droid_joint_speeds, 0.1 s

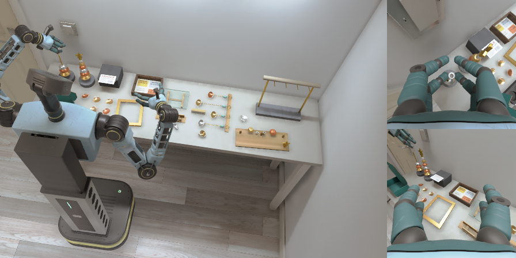R joints -16 23 69 144 -76 93 -116, 332 -330 273, 76 56 -34, 59 -81 0, 112, tips 19 -66 131, 19 66 131, -19 66 131, -19 -66 131. L joints 67 53 -44 101 81 -79 90, 577 199 255, 49 -42 -77, -65 -76 0, 8, tips 19 12 131, 19 -12 131, -19 -12 131, -19 13 131. Torso joints 693. Base. Camera -686 -584 1608, 53 1 -85, 12 -99 6

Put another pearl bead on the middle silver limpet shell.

[0.00, 0.00, 0.00, 0.00, 0.00, 0.00, 0.00, 0.00, 0.000, 0.000, 0.000, 0.000, 0.000, 0.000, 0.000, 0.000, 0.000, 0.000, 0.000, 0.000, -0.06, 0.04, 0.01, 0.01, 0.01, 0.04, -0.04, 0.93, 0.000, 0.000, 0.000, 0.000, 0.000, 0.000, 0.000, 0.000, 0.000, 0.000, 0.000, 0.000, 0.000, 0.000, 0.000, 0.00]
